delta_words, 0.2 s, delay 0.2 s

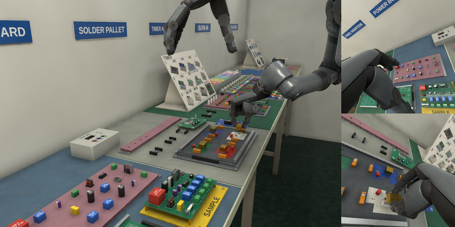R 248 339 967, -4 100 1, -67 -3 74, 5, tips 16 30 123, 25 59 125, 6 45 63, -14 42 56. L 60 38 566, 0 100 0, 100 0 -3, 96, tips 17 13 122, 29 -106 123, 6 -107 125, -18 -107 121. Base. Camera 401, 0 30 96, 100 1 0

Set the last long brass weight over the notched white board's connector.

R right 1 down 7 near 1 tipright 1 close 5t505518495i498483493m500500500r500500500 L left 1 away 1
